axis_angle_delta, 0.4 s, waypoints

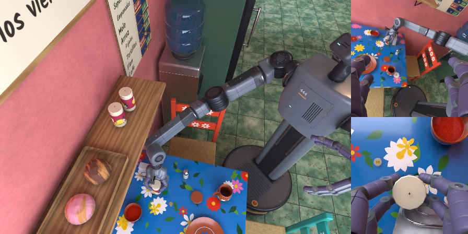R 840 -190 71, 20 24 -95, 77 -64 0, 35, tips 22 -27 175, 22 27 175, -22 28 176, -22 -28 175. L 399 202 620, 32 -72 -62, -73 -61 32, 151, tips 22 88 176, 22 -88 176, -22 -88 176, -22 88 176. Camera 950 202 1302, -30 -50 -81, -85 52 0

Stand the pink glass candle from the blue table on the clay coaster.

right position: -0.9 0.5 4.0; gripper: 1.9; thumb: 0.0 0.6 -0.2; index: 0.0 -1.1 -0.3; middle: 0.0 -1.2 -0.3; ring: 0.0 1.2 -0.3
left position: 0.0 0.0 0.0
